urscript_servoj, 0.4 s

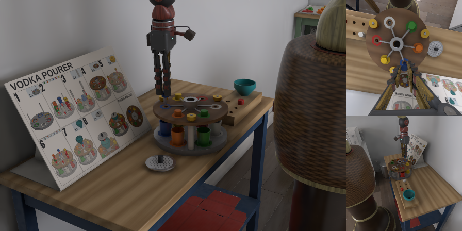R joints -6 34 14 113 -1 20 3, 525 49 991, -1 -1 -100, -7 100 -1, 19. Torso joints 412. Camera 37 1176 1448, 35 -84 -41, -93 -38 -1
servoj([-0.1006, 0.5955, 0.2418, 1.9675, -0.0157, 0.3466, 0.0443])
rq_move(218)
set_torso([0.412])

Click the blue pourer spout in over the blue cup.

servoj([-0.1021, 0.6132, 0.2511, 1.9586, -0.0183, 0.3289, 0.0480])
rq_move(236)
